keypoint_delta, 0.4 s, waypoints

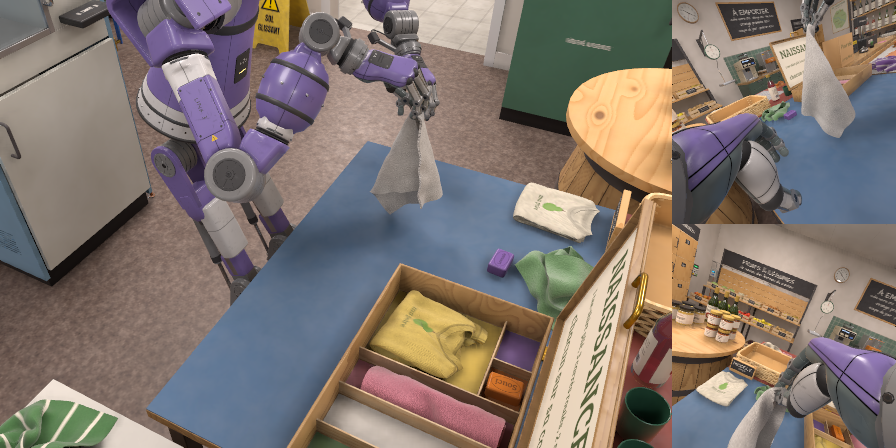R 151 583 996, 45 89 7, 83 -39 -41, 0, tips 15 45 122, 22 58 126, 4 56 125, -13 51 122. L 182 765 1267, -13 93 -34, -56 21 80, 49, tips 15 -15 125, 21 -79 125, 4 -79 126, -12 -79 122. Base. Camera 1699, 0 66 75, 100 0 0

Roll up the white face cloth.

R515489540511495495508494490t506535478i497474487m501488494r500500500 L510508509489492484481491490t500499500i500501500m500501500r500501500
